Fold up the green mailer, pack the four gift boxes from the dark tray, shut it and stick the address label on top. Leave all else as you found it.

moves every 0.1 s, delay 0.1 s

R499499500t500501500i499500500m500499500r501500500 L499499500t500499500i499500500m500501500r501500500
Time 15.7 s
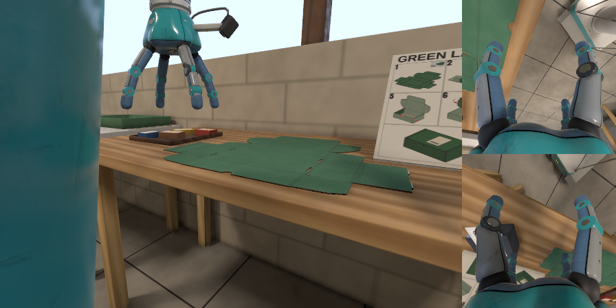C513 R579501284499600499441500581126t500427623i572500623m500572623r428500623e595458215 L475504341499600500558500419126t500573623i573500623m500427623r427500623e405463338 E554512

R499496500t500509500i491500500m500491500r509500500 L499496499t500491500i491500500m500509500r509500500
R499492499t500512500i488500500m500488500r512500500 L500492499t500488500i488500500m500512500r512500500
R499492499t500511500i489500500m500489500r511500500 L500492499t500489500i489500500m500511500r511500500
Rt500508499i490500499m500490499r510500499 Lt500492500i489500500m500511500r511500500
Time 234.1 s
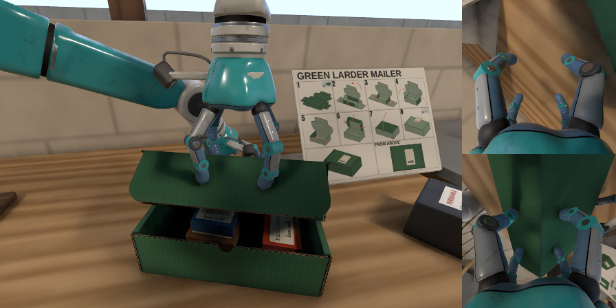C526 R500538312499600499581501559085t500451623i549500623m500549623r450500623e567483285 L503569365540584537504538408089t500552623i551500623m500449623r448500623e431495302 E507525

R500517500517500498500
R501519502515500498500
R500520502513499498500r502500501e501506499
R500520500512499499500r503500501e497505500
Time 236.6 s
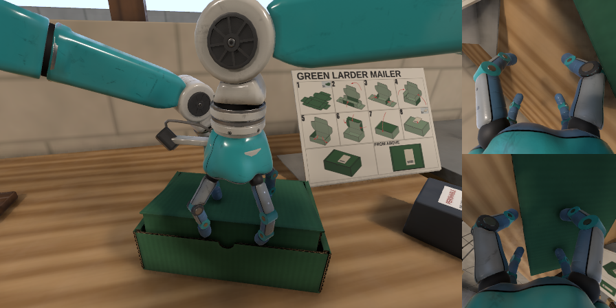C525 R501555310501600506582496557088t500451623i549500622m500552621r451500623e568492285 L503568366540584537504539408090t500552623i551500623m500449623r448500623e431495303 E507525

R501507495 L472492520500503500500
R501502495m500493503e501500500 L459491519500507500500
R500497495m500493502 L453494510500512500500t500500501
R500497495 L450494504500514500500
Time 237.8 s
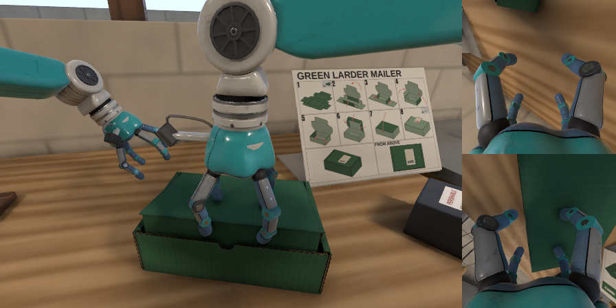C526 R501554308500600501581500558084t500451623i549500623m500548624r451500623e568490284 L450565368553584513459539417090t500552623i551500623m500449623r448500623e398499295 E507525

L466503464500515500500
L472505460500515500500
L480508456500515500500e471497480
Rm500498500 L492511454500514500500
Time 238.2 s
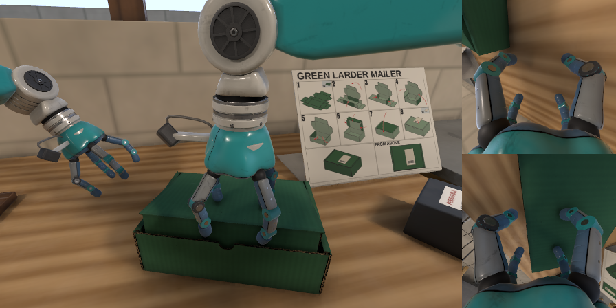C526 R501554308500600500581500558083t500451623i549500623m500547623r451500623e568490284 L436567352555584501442539429090t500552623i551500623m500449623r448500623e382500286 E507525

L504513456499512500500
L525509468499508500500
Rm500499500 L545502483
L555499491
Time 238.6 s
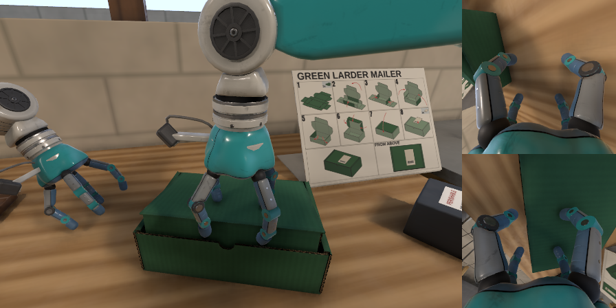C525 R501554308500600500581500558083t500451623i549500623m500548623r451500623e568490284 L438572334554584492431539439090t500552623i551500623m500449623r448500623e375500280 E507525

R503499499 L556499492e522503517
R521499496m500500501 L555499492e525502518
R541499493 L553498493e526503517
R534499494m500501501 L536498494
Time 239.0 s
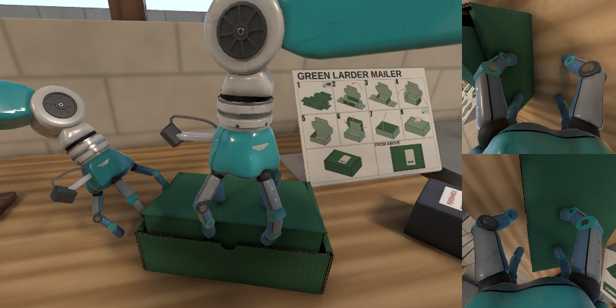C526 R505554307500600500581500558083t500451623i549500623m500547623r451500623e572490284 L461572330554584491430539440090t500552623i550500623m500449623r448500623e384501287 E507525

R513500497 L513498497i502500500
Rm500501500 Li503500500m500499500
Li502500500
hold
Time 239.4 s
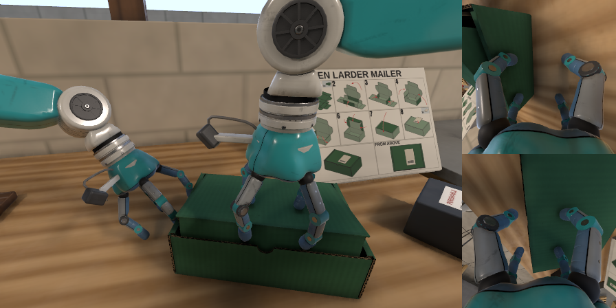C525 R513554306500600500581500558085t500451623i549500623m500550624r451500623e581490283 L470572329554584491430539440090t500552624i551500623m500449623r448500623e389502290 E507525

R500502500
R499504499
R499506499
R500508499
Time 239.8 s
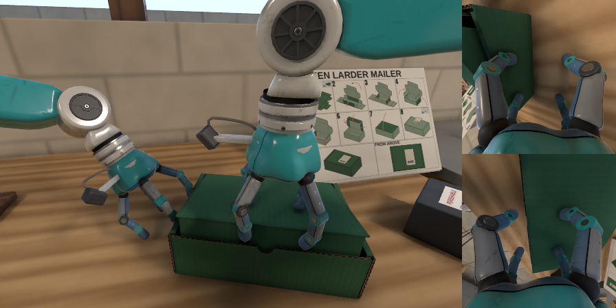C525 R513554306500600501581500558085t500451623i549500623m500549623r451500623e581490283 L470572329554584491430539440090t500552624i552500623m500448623r448500623e389502290 E507525

R500499500500500500500
R500499500499500500500
hold
R499499498
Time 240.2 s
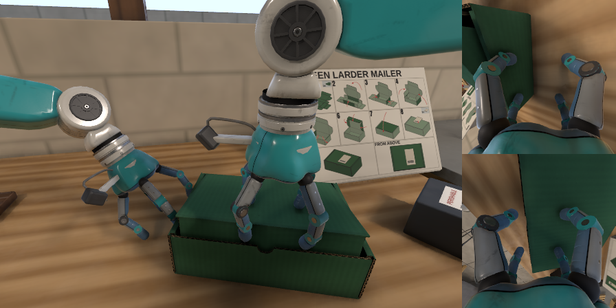C526 R513554306501600501582499558085t500451623i549500623m500549623r451500623e581490283 L470572329554584491430539440090t500552624i552500623m500448623r448500623e389502289 E507525

hold
hold
R501489498 L489483497502502498500
R504478498501500501500 L481467495504506494500
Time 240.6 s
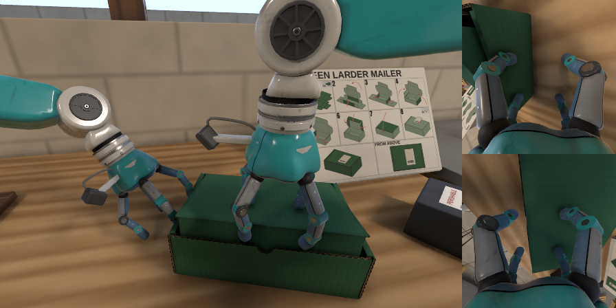C526 R513554306500600500581499558086t500451623i549500623m500550623r451500623e580490283 L470571328554583491430539440090t500552624i552500623m500448623r448500623e389502289 E507525

R506471497506499500500 L489456490510514487500
R509471497509499499500 L503452484515521481500
R510473502502499499500 L508457473518523477500
R509475507492500501500 L507465464520522477500
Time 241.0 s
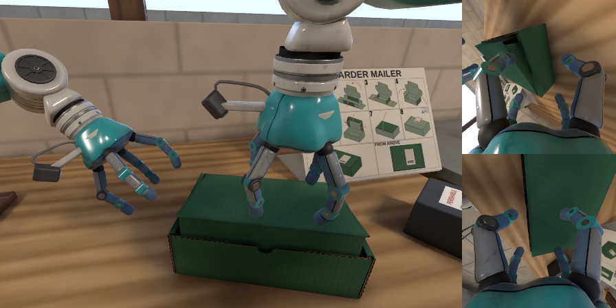C525 R516542305501600509581494559085t500451623i549500623m500549623r451500623e585484283 L467552324569571490430563465090t500552624i552500623m500448623r448500623e378498283 E507525

R507477510486500502500 L506464461522520476500e477510471
R507479510484500503500 L507461466521517478500e482508475
R504487506489500502500 L505474479514510486500e490505485
R501495501 L502491493505504494500e498504495
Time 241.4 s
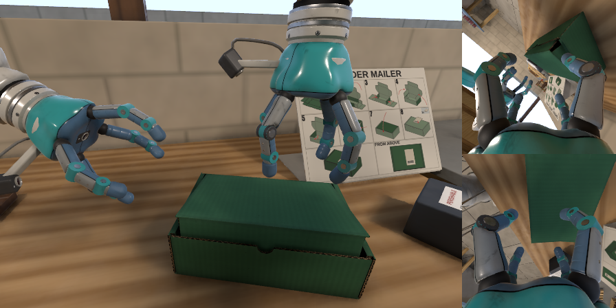C525 R520533309497599489581509558085t500451623i549500623m500549623r451500623e586480283 L470536309586549487451587505090t500552624i552500623m500448623r448500623e368502271 E507525

Le500503499
hold
L500499499
hold
L493504505497497504500
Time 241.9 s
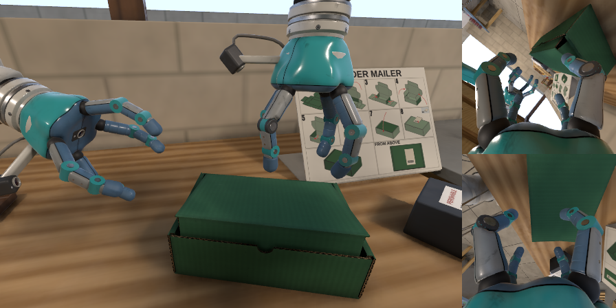C526 R520533309497599487581510558085t500451623i549500623m500549623r451500623e585480283 L470536308588546486454589507090t500552624i552500623m500448623r448500623e367502270 E507525

L480514515492492509500
L470521522489488512500
L467522524488487513500
L468523524488487514500
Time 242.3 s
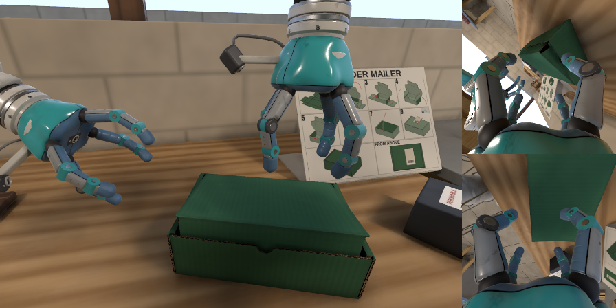C526 R520533309497599487581510558085t500451623i549500623m500549623r451500623e585480283 L463541314583555490444583493090t500552624i552500623m500448623r448500623e366500270 E507525

L471525524488487515500
L476529523487486515500
L482534521486485516500
L490538519485485516500e520503521
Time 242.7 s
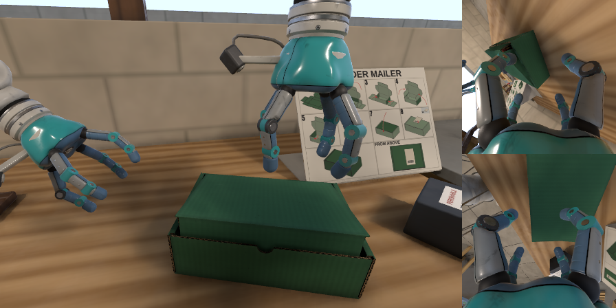C525 R520533309497599487581510558085t500451623i549500623m500549623r451500623e585480283 L450554325571570494432565466090t500552624i552500623m500448623r448500623e368498274 E507525

L496541517486485516500e526506524
L512532510489488513500
R500499499 L535515500
R503506494503500499500 L551502493
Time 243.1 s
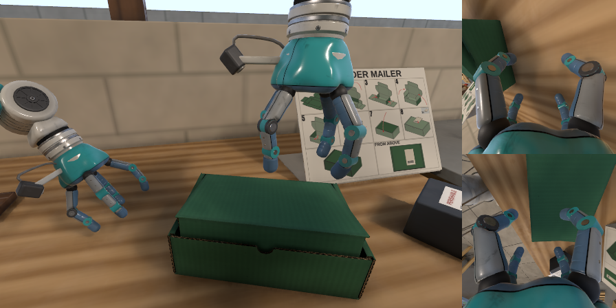C526 R520533309497599487581510558085t500451623i549500623m500549623r451500623e585480283 L449571332555583491430540441090t500552624i552500623m500448623r448500623e378500283 E507525

R509519486508501498500 L555498490
R511527484509501498500 L555498491e529503518
R509528487507500498500 L556498491
R505526492505500499500e506510497 L544498492500500500500
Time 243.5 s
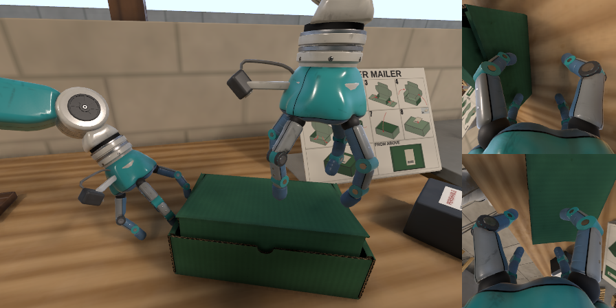C525 R523541305499600496581503558085t500451623i549500623m500549623r451500623e590483281 L472572329554584491430538440090t500552624i551500623m500449623r448500623e390503290 E507525

R501523496 L521498495
R500516498
R499508499
hold
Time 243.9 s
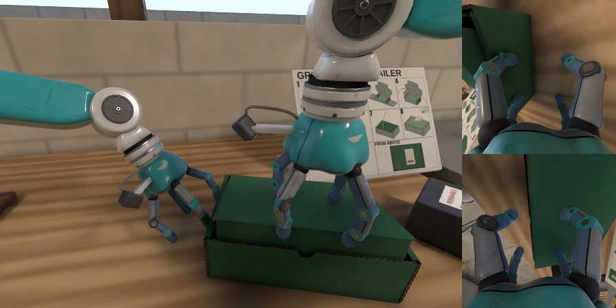C526 R524551303500600500581499558085t500451623i549500623m500549623r451500623e591487280 L483572327554584491430538440090t500552624i551500623m500449623r448500623e397503293 E507525

hold
hold
R500499499
R500501499
R500504499
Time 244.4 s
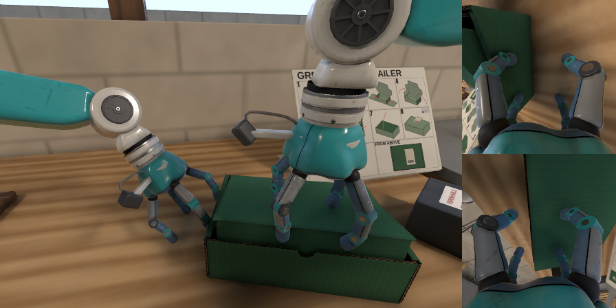C526 R524552303500600500581500558085t500451623i549500623m500549623r451500623e591488280 L483572327554584491430538440090t500552624i552500623m500448623r448500623e397504293 E507525

R500505499
R500504499
R500504499
R500506499
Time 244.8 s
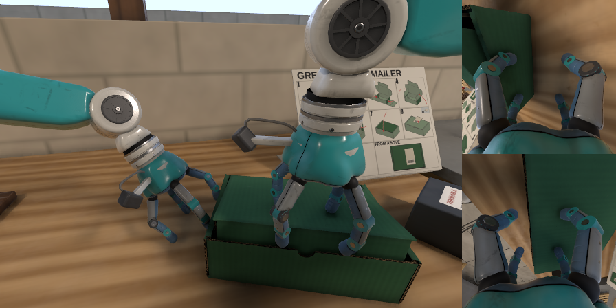C526 R524554303500600501581499558085t500451623i549500623m500549623r451500623e591489280 L483572327554584491430538440090t500552624i552500623m500448623r448500623e397504293 E507525

R500506499
R500506499
R500505500
R500505500
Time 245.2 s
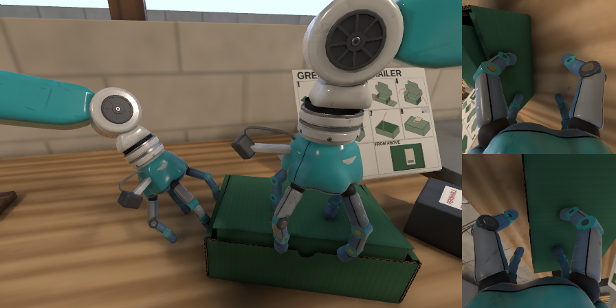C525 R524556303501600501581499558085t500451623i549500623m500549623r451500623e591491280 L483572327554584491430538440090t500552624i552500623m500448623r448500623e397504293 E507525

R500505499
R500505499
R500505499m500501500
hold
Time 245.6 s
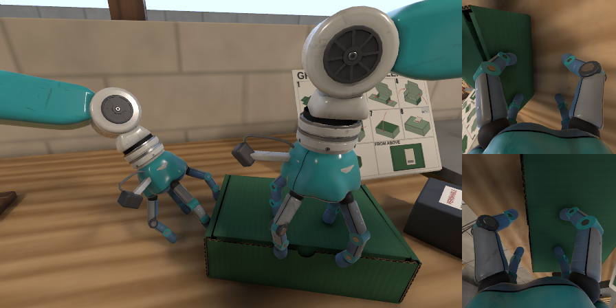C525 R524559303500600501581499558085t500451623i549500623m500549623r451500623e590492280 L483572327554584491430538440090t500552624i552500623m500448623r448500623e397504293 E507525

R500501499
hold
hold
R504478499500503501500t500508501i493500500m500493500r508500500 L488484502502503502500t500492500i493500500m500507500r508500500
